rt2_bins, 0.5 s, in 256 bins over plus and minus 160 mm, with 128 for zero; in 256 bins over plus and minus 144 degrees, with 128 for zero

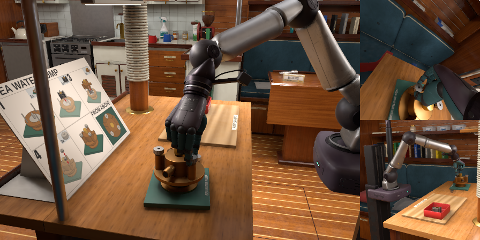R 479 376 112, 0 -1 -100, 15 99 -1, 9, tips 13 29 124, 16 63 126, 7 44 69, -10 40 62, -21 40 56. Base. Camera 342 964 432, 25 -90 -36, -96 -27 1

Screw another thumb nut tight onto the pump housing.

0 127 127 128 128 128 88 255 129 128 128 128 128 128 128 128 125 128 129 124 127 129 125 128 128 128
